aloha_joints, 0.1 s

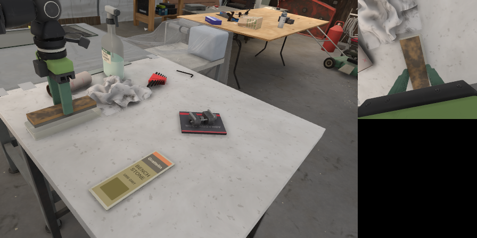R joints 39 67 0 -90 6, 509 -367 62, 0 0 -100, -71 -71 0, 50. Torso joints 748. Camera -84 -641 433, 83 -8 -55, -3 -99 10
[0.676, 0.067, 0.002, -1.568, 0.111, 0.45, 0.748]

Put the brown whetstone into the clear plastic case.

[0.676, 0.067, 0.003, -1.568, 0.111, 0.32, 0.732]
